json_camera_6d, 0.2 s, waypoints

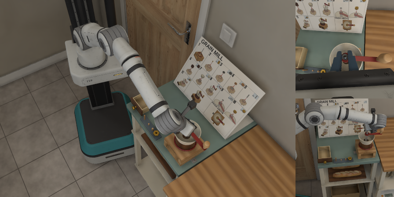R 167 99 1150, 45 10 89, 68 60 -41, 14. Base. Camera 1224, 0 -58 -81
{"arm": {"position": [0.167, 0.099, 1.150], "rotation": [0.572, -0.795, -0.204, 0.685, 0.599, -0.415], "gripper": 0.014}, "base": [0.000, 0.000, 0.000]}

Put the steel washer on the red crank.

{"arm": {"position": [0.169, 0.098, 1.154], "rotation": [0.572, -0.795, -0.203, 0.685, 0.599, -0.415], "gripper": 0.000}, "base": [0.000, 0.000, 0.000]}
